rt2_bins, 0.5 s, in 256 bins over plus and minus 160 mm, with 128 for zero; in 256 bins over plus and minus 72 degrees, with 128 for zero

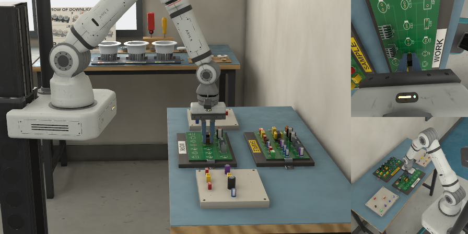R 528 -46 42, 0 0 -100, -99 -16 0, 13. Base. Camera 670 -1866 680, -13 95 -29, 99 13 -1

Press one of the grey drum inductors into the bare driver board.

0 128 128 122 128 128 128 254 128 128 128
